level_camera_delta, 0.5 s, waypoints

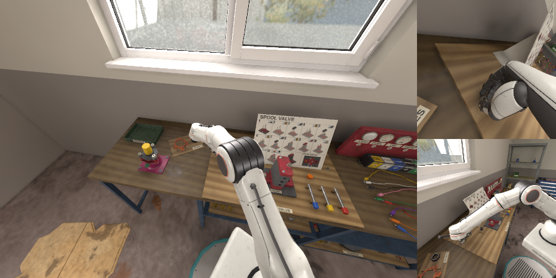R 64 771 602, 1 100 0, 94 -1 35, 9, tips 22 53 175, 34 84 177, 9 84 177, -14 60 80, -31 59 72. Base. Camera 807, 0 73 68, 100 0 0

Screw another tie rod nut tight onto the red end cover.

R549446474500500500491t500505499i500498499m500496499r500502499l501500500 B500500500
